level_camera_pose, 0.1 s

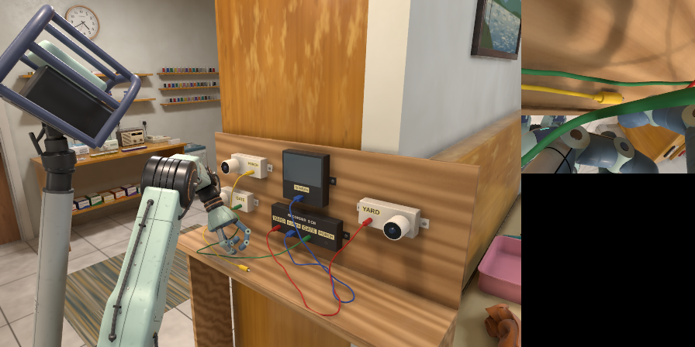R -86 508 929, 43 82 -38, 60 -57 -56, 26, tips 0 29 102, 15 9 132, -15 9 132. Base. Camera 1393, -1 27 96, 100 3 0
R479627482543582462560443444026t500500500i500500500m500500500 B500500500

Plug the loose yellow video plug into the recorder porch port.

R479627482542582462561443445026
